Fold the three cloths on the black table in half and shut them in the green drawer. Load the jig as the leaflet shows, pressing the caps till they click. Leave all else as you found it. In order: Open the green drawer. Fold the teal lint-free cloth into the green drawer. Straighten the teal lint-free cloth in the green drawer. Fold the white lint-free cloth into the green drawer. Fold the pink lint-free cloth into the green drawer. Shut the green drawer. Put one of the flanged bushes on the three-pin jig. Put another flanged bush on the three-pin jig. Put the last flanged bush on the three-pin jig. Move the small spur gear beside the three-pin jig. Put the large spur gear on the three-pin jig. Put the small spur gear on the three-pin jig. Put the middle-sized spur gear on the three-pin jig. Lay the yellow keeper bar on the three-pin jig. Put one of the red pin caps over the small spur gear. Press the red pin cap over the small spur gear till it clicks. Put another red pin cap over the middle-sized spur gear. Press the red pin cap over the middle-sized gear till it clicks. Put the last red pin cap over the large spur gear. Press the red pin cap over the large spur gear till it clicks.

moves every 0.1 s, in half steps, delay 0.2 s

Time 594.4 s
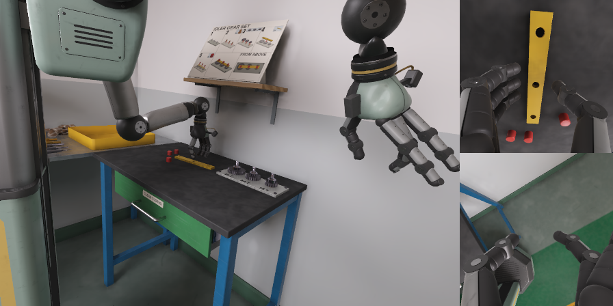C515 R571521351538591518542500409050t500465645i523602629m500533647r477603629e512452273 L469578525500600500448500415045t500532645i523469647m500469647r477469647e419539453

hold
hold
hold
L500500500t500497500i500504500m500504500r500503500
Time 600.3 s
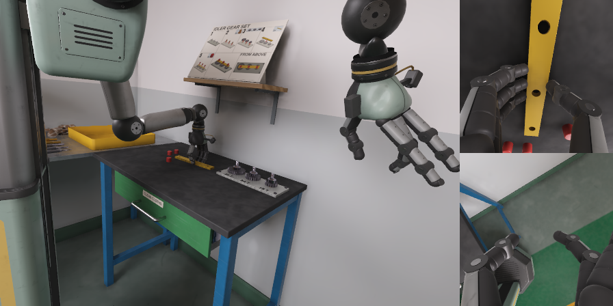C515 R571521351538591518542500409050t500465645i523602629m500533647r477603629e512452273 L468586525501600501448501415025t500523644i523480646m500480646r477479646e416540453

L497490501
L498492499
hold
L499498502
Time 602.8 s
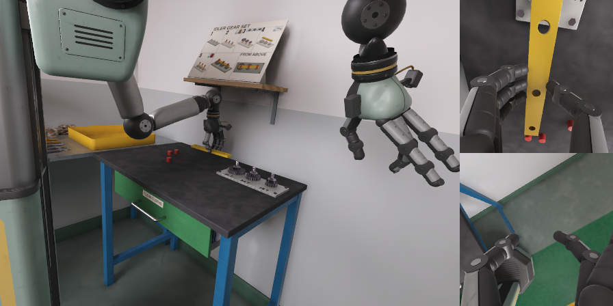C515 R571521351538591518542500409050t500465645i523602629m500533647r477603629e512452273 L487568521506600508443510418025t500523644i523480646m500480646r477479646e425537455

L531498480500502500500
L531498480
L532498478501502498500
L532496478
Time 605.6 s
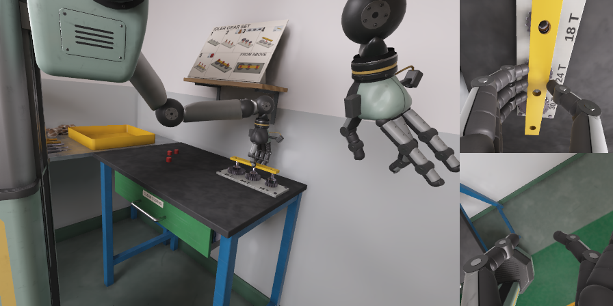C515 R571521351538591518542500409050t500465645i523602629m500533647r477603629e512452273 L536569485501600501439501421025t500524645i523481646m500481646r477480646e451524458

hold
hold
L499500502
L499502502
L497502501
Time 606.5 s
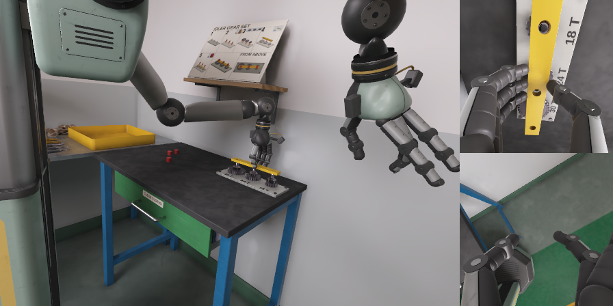C515 R571521351538591518542500409050t500465645i523602629m500533647r477603629e512452273 L537570485501600501439502421025t500524645i523481646m500481646r477480646e451523458

L497506501
L497508501
L497508501
L497508501
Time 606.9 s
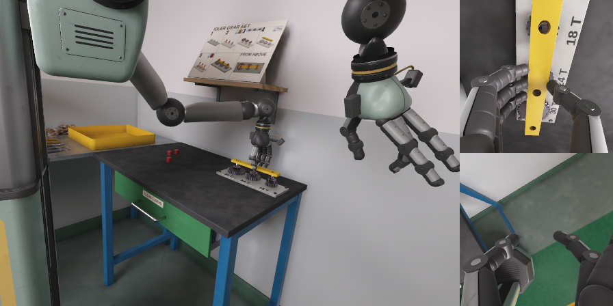C515 R571521351538591518542500409050t500465645i523602629m500533647r477603629e512452273 L537572485501600501439501421025t500524645i523481646m500481646r477480646e451523458

L496510500
L496510500
L497510501
L497508501t500489496i500505498m500506498r500503499
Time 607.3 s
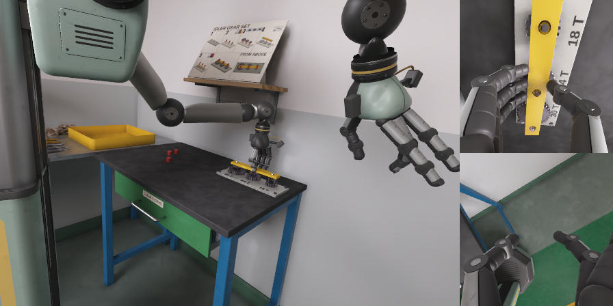C515 R571521351538591518542500409050t500465645i523602629m500533647r477603629e512452273 L537574485501600501439502421025t500524645i523481646m500481646r477480646e451523458

L497508501
L498510499
L497498501
hold
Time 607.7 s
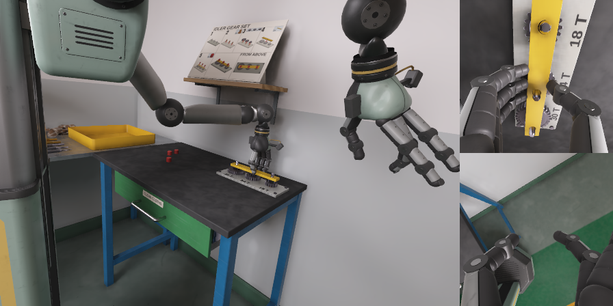C515 R571521351538591518542500409050t500465645i523602629m500533647r477603629e512452273 L537577485501600501439502421025t500523645i523481646m500481646r477480646e450524459

hold
hold
hold
hold
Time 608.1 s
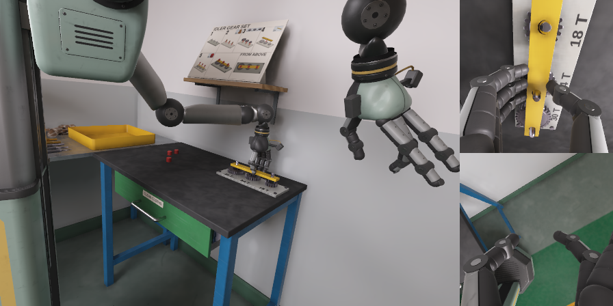C515 R571521351538591518542500409050t500465645i523602629m500533647r477603629e512452273 L537577485501600501439501421025t500523645i523481646m500480646r477480646e450524459

Lt500491497
Lt500496499i500503499m500503499r500502500
Lt500501500i500499500m500499500r500499500
hold
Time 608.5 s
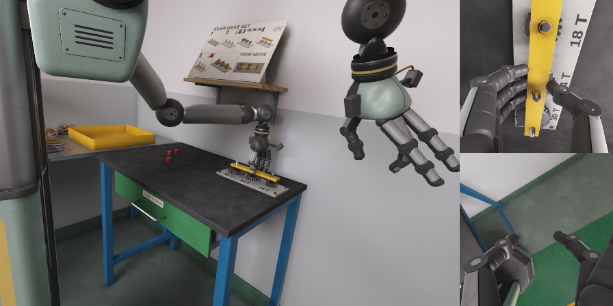C515 R571521351538591518542500409050t500465645i523602629m500533647r477603629e512452273 L537577485501600501439501421026t500523645i523481646m500480646r477480646e450524459

Li500499500m500499500r500499500
Lt500501500i500499500m500499500r500499500
Lt500502500i500498500m500498500r500498500
Lt500506500i500494500m500494500r500494500
Lt500507500i500493500m500493500r500494500
Lt500504500
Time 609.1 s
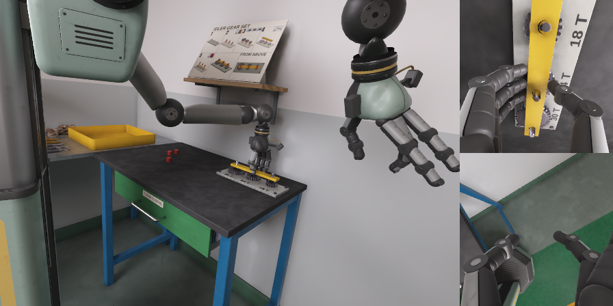C515 R571521351538591518542500409050t500465645i523602629m500533647r477603629e512452273 L537576485501600501439502421031t500526645i523478646m500478646r477477646e450524459

Lr500497500
hold
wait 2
L496486500
L495474502500502500500
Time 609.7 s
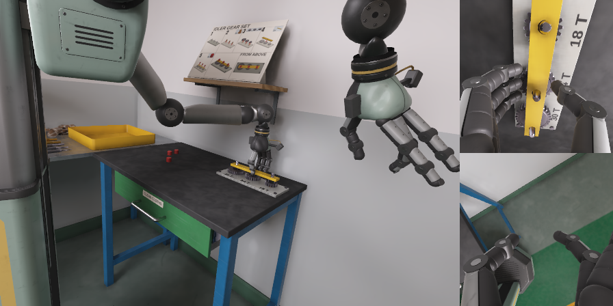C515 R571521351538591518542500409050t500465645i523602629m500533647r477603629e512452273 L537577485501600501439502421042t500531645i523472646m500471646r477471646e450524459

L490468506501502498500
L480470512504502497500
L464476522505502496500
L449484530505502496500
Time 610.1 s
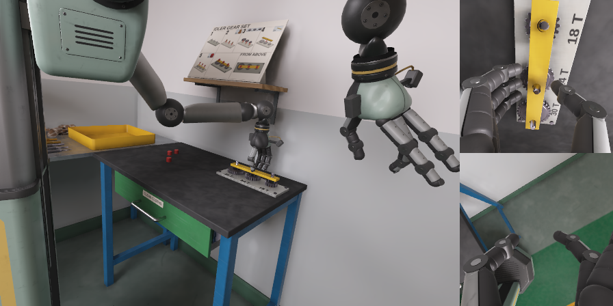C515 R571521351538591518542500409050t500465645i523602629m500533647r477603629e512452273 L536572485502600501438502421042t500531645i523472646m500471646r477471646e450524458

L440492534504502497500
L436496537504502497500
L439498536
L441498533
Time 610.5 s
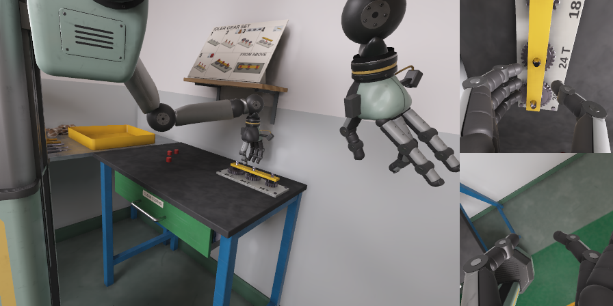C515 R571521351538591518542500409050t500465645i523602629m500533647r477603629e512452273 L527568491504600505437507423042t500531645i523472646m500471646r477471646e442529458

L442500531
L442502531502500501500
L440502530
L440502530500502500500
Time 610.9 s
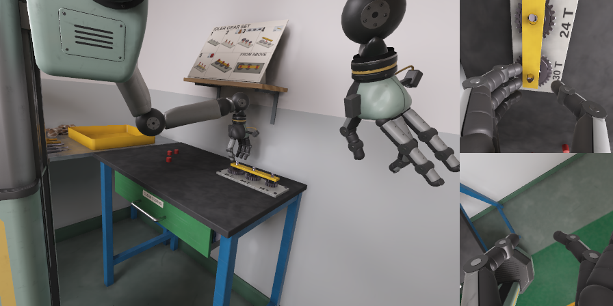C515 R571521351538591518542500409050t500465645i523602629m500533647r477603629e512452273 L514568499506600506437508423042t500531645i523472646m500471646r477471646e434534456

L441502528
L441502524
L439502523499500502500
L439502523
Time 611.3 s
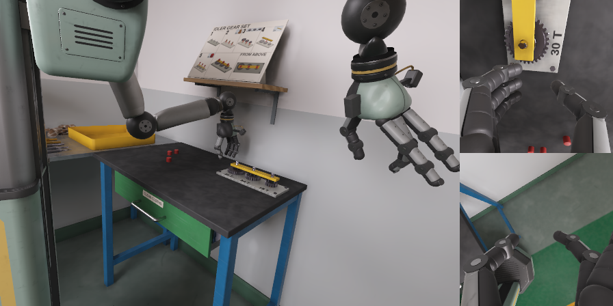C515 R571521351538591518542500409050t500465645i523602629m500533647r477603629e512452273 L501569505506600506436508424042t500531645i523472646m500471646r477471646e427537454

L437504522499500502500
L436506519498500504500
L436506519
L437506517499500502500e487504482
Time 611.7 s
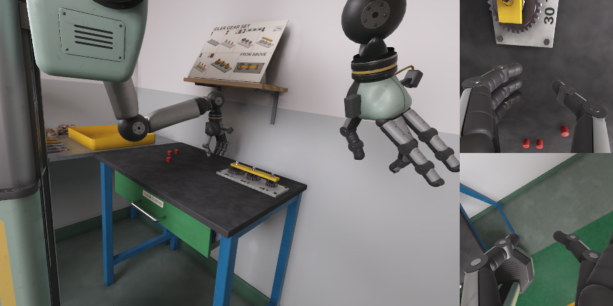C515 R571521351538591518542500409050t500465645i523602629m500533647r477603629e512452273 L488570509505600505436507424042t500531645i523472646m500471646r477471646e421539450

L435506516499500502500
L436508515
L436508515497500501500
L435510516496500503500
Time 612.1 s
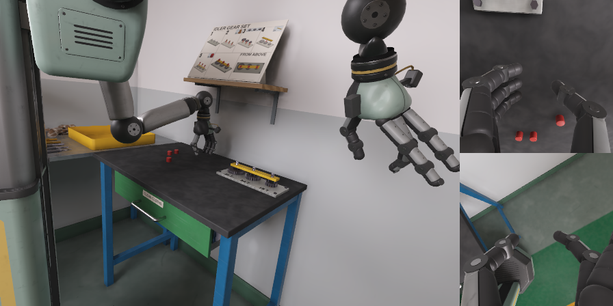C515 R571521351538591518542500409050t500465645i523602629m500533647r477603629e512452273 L474571513504600504435506424042t500531645i523472646m500471646r477471646e417540446

L437510517
L437508517499500502500
L435510516499500502500
L437510517498500504500
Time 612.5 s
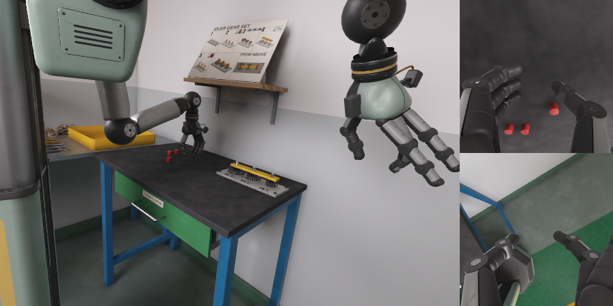C515 R571521351538591518542500409050t500465645i523602629m500533647r477603629e512452273 L461573516503600503435504424042t500531645i523472646m500471646r477471646e414540442

L437510517
L439512518499500502500
L442512517497500501500
L450510515
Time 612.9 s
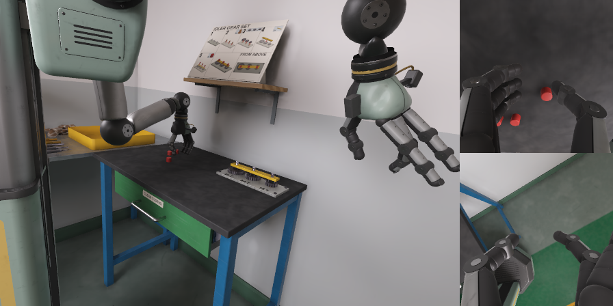C515 R571521351538591518542500409050t500465645i523602629m500533647r477603629e512452273 L447575520501600501435502424042t500531645i523472646m500471646r477471646e412541440

L462508512499500502500
L473506509
L484502505
hold
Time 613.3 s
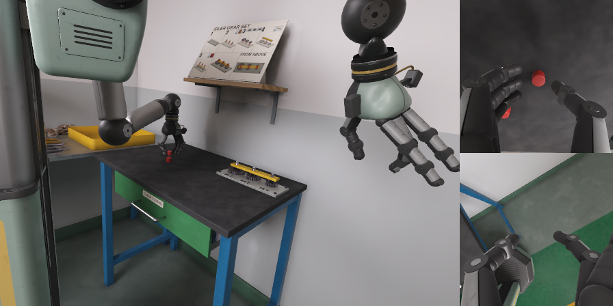C515 R571521351538591518542500409050t500465645i523602629m500533647r477603629e512452273 L437577523501600500435500424042t500531645i523472646m500471646r477471646e411541440

hold
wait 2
L498500499t500498500i500501500m500501500r500501500
L498502499t500495500i500504500m500504500r500504500
L498506499t500493499i500503500r500503500
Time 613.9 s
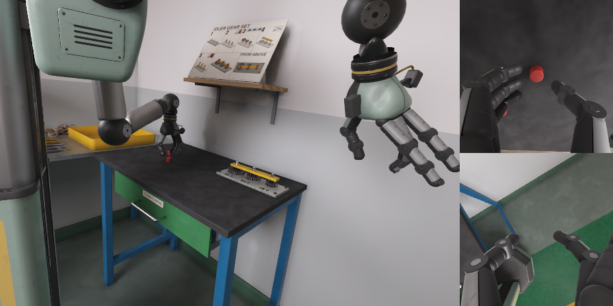C515 R571521351538591518542500409050t500465645i523602629m500533647r477603629e512452273 L435578524500600500435500424042t500531645i523472646m500471646r477471646e411541440

L498510499t500499500i500500501m500501500r500501500
L501510498t500499500i500501500m500502500r500502500
L501510498t500491498i500505499m500505499r500505499
L498510499500498500500t500499500i500502500m500501500r500501500
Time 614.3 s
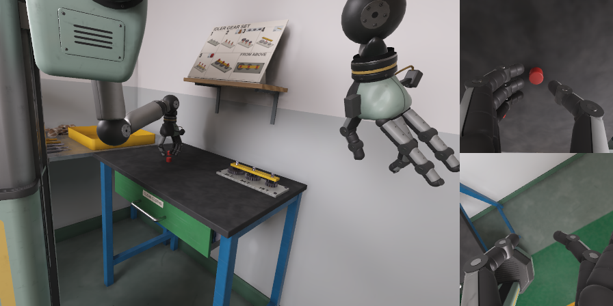C515 R571521351538591518542500409050t500465645i523602629m500533647r477603629e512452273 L435579523500600500435500424035t500526645i523474647m500474646r477474646e410541440

L498512499t500496499i500502500m500502500r500501500
L498512499t500504501i500499501m500498501r500499501
L497510501t500503501
L497510501m500499500
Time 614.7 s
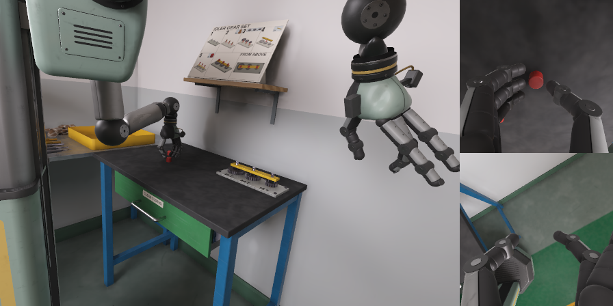C515 R571521351538591518542500409050t500465645i523602629m500533647r477603629e512452273 L435582523500600500436500423029t500523644i523476646m500477646r477476646e409541439

L497510501
L497510501
L498508499
hold
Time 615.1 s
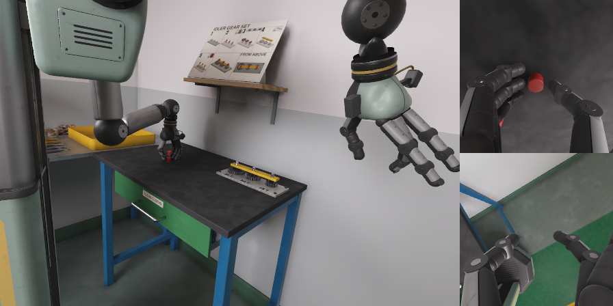C515 R571521351538591518542500409050t500465645i523602629m500533647r477603629e512452273 L435584523500600500436500423032t500526645i523475647m500476647r477475647e408541439

hold
L499500502
hold
Lt500498500i500503500m500501500r500502500
Lt500495500i500506500m500505500r500505500
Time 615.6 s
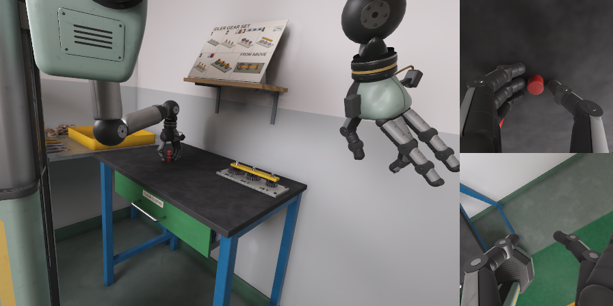C515 R571521351538591518542500409050t500465645i523602629m500533647r477603629e512452273 L435585523500600500436500423032t500526645i523475647m500476646r477475647e408541439

Lr500505500
L499500502t500495500i500506500m500505500r500505500
Lt500495500i500506500m500505500r500505500
Lt500495500i500506500m500505500r500505500
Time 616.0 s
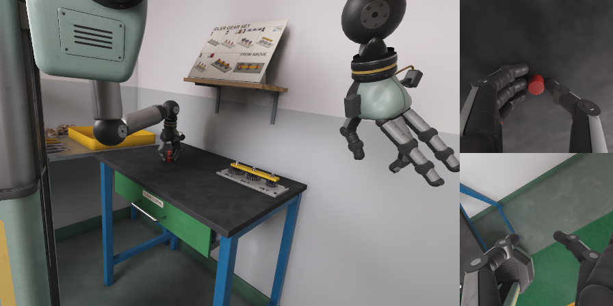C515 R571521351538591518542500409050t500465645i523602629m500533647r477603629e512452273 L435585523500600500436500423025t500522645i523480647m500480646r477480647e408541439

Lt500499500i500506500m500501500r500505500
Lt500501500i500506500m500499500r500506500
Li500506500r500506500
Li500506500r500506500
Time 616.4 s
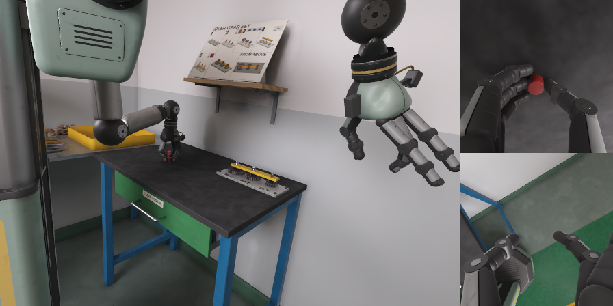C515 R571521351538591518542500409050t500465645i523602629m500533647r477603629e512452273 L436585523500600500436500423021t500520645i523487647m500481647r477485647e408541440

Li500506500m500501500r500506500
Lr500506500
Lt500498499i500502499m500502499r500501499
Lt500494498i500502498m500504499r500502499
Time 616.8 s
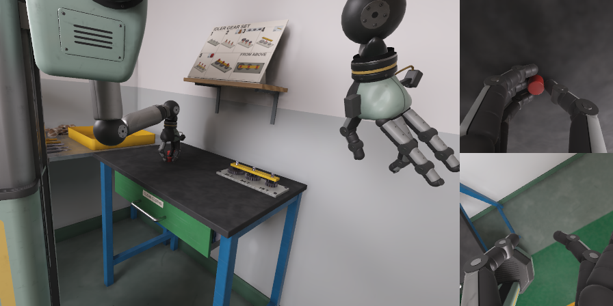C515 R571521351538591518542500409050t500465645i523602629m500533647r477603629e512452273 L436585523500600500436500423023t500521645i523494647m500480647r477492647e408541440

Lt500490497i500504498m500505498r500502498
Lt500490497m500506498r500503498
Lt500492498
Lt500494498m500508498
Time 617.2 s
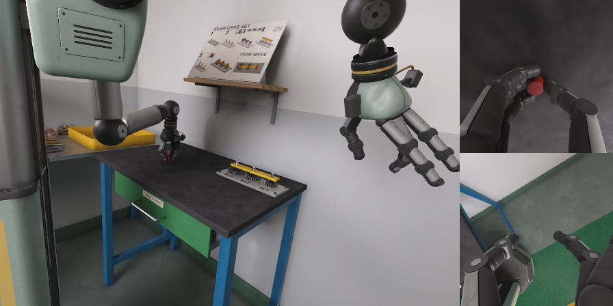C515 R571521351538591518542500409050t500465645i523602629m500533647r477603629e512452273 L436585523500600500436500423019t500517644i523497645m500481647r477494646e408541440

Lr500501500
L497498501m500509498
L497496501m500510497
L497494501
